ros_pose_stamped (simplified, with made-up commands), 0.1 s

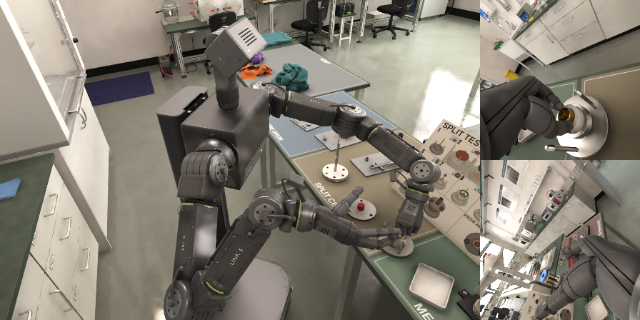R 476 -273 409, 69 73 5, 71 -65 -27, 81, tips 13 -10 103, 18 89 104, 3 90 105, -11 90 102, -24 88 86. L 579 13 60, 0 0 -100, 21 98 0, 11, tips 13 -24 105, 13 -56 105, 6 -37 53, -9 -36 47, -18 -35 43. Base. Camera 434 -729 852, -36 72 -60, 92 39 -8
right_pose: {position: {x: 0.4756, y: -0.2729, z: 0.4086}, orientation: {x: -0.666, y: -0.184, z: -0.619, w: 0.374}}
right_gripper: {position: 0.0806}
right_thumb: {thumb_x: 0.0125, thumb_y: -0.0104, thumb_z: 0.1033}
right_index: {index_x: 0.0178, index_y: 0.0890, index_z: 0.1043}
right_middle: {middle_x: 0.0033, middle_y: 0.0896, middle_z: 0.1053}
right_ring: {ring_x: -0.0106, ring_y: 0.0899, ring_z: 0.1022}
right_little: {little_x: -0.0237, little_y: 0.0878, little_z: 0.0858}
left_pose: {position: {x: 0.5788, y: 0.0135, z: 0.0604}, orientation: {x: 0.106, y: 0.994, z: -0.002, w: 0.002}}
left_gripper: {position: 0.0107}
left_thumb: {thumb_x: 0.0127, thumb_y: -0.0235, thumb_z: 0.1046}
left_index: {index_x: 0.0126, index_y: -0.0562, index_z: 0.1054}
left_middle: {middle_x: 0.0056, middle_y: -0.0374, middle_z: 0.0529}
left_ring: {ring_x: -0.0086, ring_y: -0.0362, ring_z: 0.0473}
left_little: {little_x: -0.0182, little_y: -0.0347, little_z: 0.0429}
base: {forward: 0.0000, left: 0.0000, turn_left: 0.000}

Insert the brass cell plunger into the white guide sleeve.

right_pose: {position: {x: 0.4756, y: -0.2728, z: 0.4086}, orientation: {x: -0.666, y: -0.185, z: -0.619, w: 0.373}}
left_pose: {position: {x: 0.5790, y: 0.0135, z: 0.0603}, orientation: {x: 0.106, y: 0.994, z: -0.002, w: 0.002}}
left_gripper: {position: 0.0123}
left_thumb: {thumb_x: 0.0128, thumb_y: -0.0231, thumb_z: 0.1044}
left_index: {index_x: 0.0126, index_y: -0.0582, index_z: 0.1054}
left_middle: {middle_x: 0.0056, middle_y: -0.0369, middle_z: 0.0535}
left_ring: {ring_x: -0.0087, ring_y: -0.0364, ring_z: 0.0472}
left_little: {little_x: -0.0178, little_y: -0.0347, little_z: 0.0428}
base: {forward: -0.0001, left: 0.0001, turn_left: 0.000}
